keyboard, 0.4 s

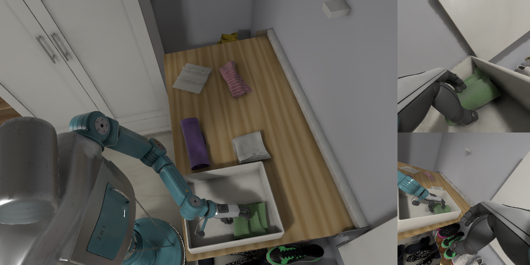R -17 883 -14, -7 95 32, 72 -17 67, 51, tips 15 14 124, 21 79 125, 4 80 125. L 40 1094 286, 35 93 -6, -93 34 -17, 59, tips 15 -10 125, 21 -84 125, 4 -84 125. Base. Camera 1915, -9 84 54, 99 11 0

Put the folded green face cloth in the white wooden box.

R> x1 L> d4 r13 w3 i1 j4 x2 thumb 1 -1 0 index 0 2 0 middle 0 2 0
